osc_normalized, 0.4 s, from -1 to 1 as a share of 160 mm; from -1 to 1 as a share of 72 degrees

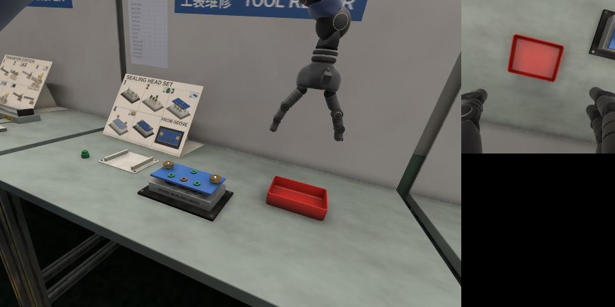R 674 -685 210, 0 0 -100, 0 100 0, 152, tips 0 -92 177, 15 90 178, -15 90 178. Base. Camera 40 -581 351, 92 15 -37, 21 -97 11

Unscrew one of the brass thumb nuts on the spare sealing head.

[0.002, 0.003, 0.000, 0.000, 0.000, 0.000, -1.00, 0.000, 0.000, 0.000, 0.000, 0.000, 0.000, 0.000, 0.000, 0.000, 0.087, 0.710, 0.000]
